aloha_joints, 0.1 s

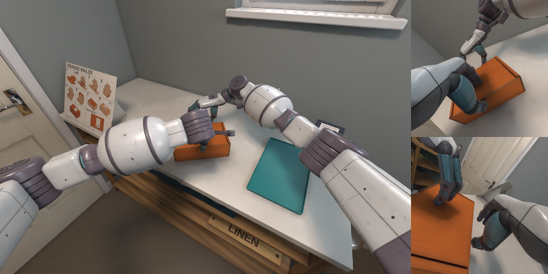R joints 87 20 -59 51 112 -69 -73, 882 -5 954, 1 34 -94, 3 94 34, 51, tips 22 22 153, 30 94 155, 6 93 154. L joints 83 30 -73 114 21 -91 76, 715 -11 976, 18 1 -98, -98 -5 -18, 51, tips 21 -22 153, 30 -94 154, 6 -93 154. Torso joints 492. Base. Head -2 42. Camera 192 -4 1465, 75 -3 -67, -4 -100 0
[1.446, 0.527, -1.276, 1.993, 0.375, -1.590, 1.321, 0.43, 0.021, -0.022, 0.153, 0.030, -0.094, 0.154, 0.006, -0.093, 0.154, 1.525, 0.349, -1.037, 0.894, 1.962, -1.204, -1.277, 0.43, 0.022, 0.022, 0.153, 0.030, 0.094, 0.155, 0.006, 0.093, 0.154, 0.492, 0.000, 0.000, 0.000, -0.042, 0.729]

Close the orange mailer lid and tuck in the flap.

[1.457, 0.525, -1.272, 2.008, 0.360, -1.607, 1.318, 0.43, 0.022, -0.022, 0.153, 0.030, -0.094, 0.154, 0.006, -0.093, 0.154, 1.536, 0.344, -1.034, 0.882, 1.962, -1.214, -1.277, 0.43, 0.021, 0.022, 0.153, 0.030, 0.094, 0.155, 0.006, 0.094, 0.154, 0.492, 0.000, 0.000, 0.000, -0.042, 0.729]
